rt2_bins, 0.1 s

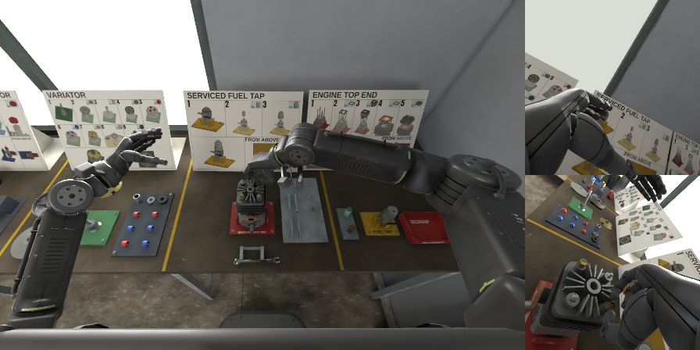R 479 8 183, 0 0 -100, 42 91 0, 6, tips 13 27 91, 17 54 92, 6 37 59, -8 34 53, -17 34 48. L 504 255 299, 38 -90 -22, -92 -35 -17, 81, tips 13 10 103, 18 -89 104, 3 -89 105, -11 -90 102, -24 -88 86. Base. Head 0 53. Camera 128 1 676, 60 0 -80, 0 -100 0

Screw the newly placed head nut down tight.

0 128 128 128 128 128 128 255 127 130 128 128 127 128 128 128 128 128 128 128 128 128 128 128 128 128 128 128 128 0 128 128 128 128 128 128 128 128 128 128 128 128 128 128 128 128 128 128 128 128
